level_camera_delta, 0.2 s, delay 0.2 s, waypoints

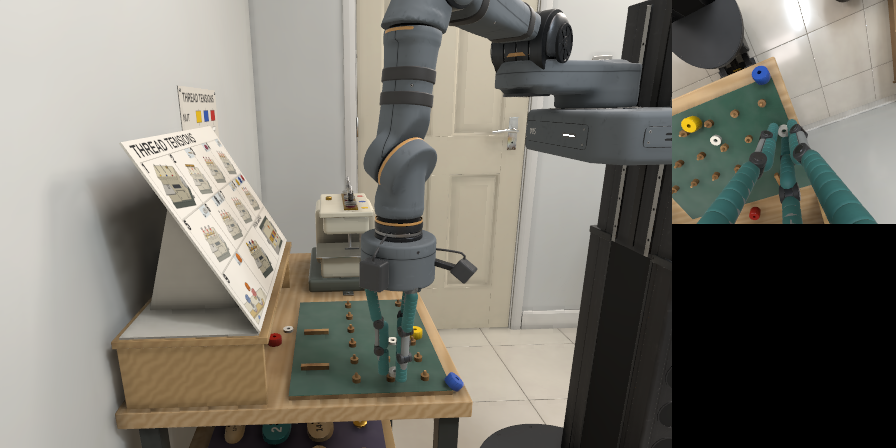R 78 369 554, -1 100 -1, 39 0 -92, 17. Base. Camera 413, -1 26 96, 100 2 0

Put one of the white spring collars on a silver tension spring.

R494443573500500500492 B500500500
